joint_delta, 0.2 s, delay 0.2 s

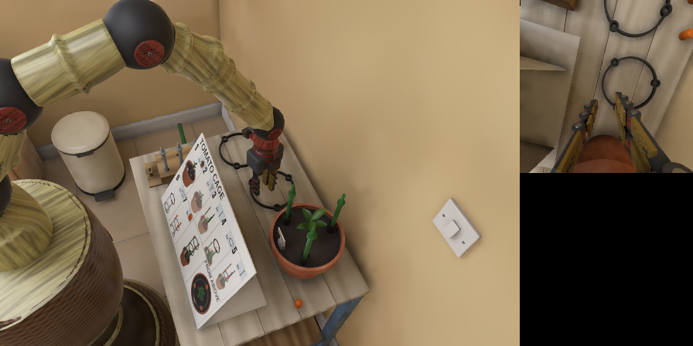R joints 17 35 32 80 0 32 79, 617 -180 800, 0 0 -100, 100 -9 0, 32. Torso joints 250. Base. Camera 104 -633 1838, 42 39 -82, 72 -70 4

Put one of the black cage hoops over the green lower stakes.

R489549523481502443496500 B500500500
